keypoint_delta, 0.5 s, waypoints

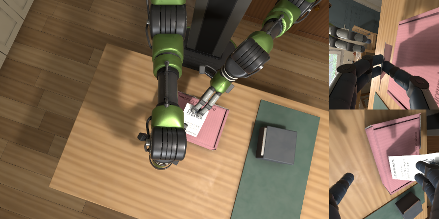R 23 760 49, 22 91 35, 45 -41 79, 105, tips 0 -61 146, 12 61 147, -12 60 147. L 106 766 149, -58 44 -68, 10 87 47, 0, tips 0 4 144, 12 -8 146, -12 -9 146. Base. Camera 933, 0 98 19, 100 0 0

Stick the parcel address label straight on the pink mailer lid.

R514524494499503497505499503t500500500i500500500m500500500 L500518501502506504501507503t500491497i500511494m500510495 B500500500
